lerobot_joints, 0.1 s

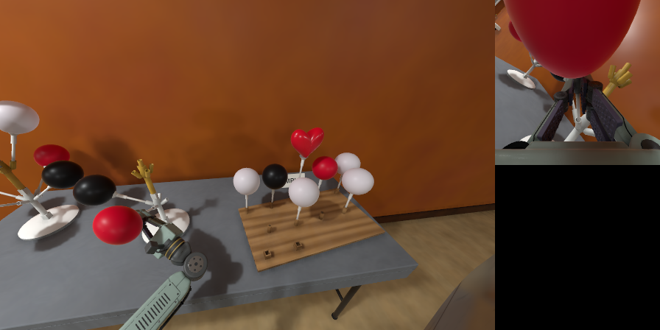R joints -69 60 112 131 58 -95 53, 734 78 218, 79 48 37, 16 -75 64, 9. Torso joints 610. Base. Camera 234 -45 643, 74 -42 -52, -50 -87 0
{"j1.pos": -69.5, "j2.pos": 60.4, "j3.pos": 111.6, "j4.pos": 130.7, "j5.pos": 58.1, "j6.pos": -94.7, "j7.pos": 53.2, "grip.pos": 7, "t1.pos": 610.1, "forward.pos": 0.0, "left.pos": 0.0, "turn_left.pos": 0.0}

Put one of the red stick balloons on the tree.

{"j1.pos": -68.9, "j2.pos": 60.2, "j3.pos": 111.5, "j4.pos": 129.7, "j5.pos": 58.2, "j6.pos": -94.5, "j7.pos": 52.9, "grip.pos": 0, "t1.pos": 610.1, "forward.pos": -0.1, "left.pos": -0.1, "turn_left.pos": 0.0}
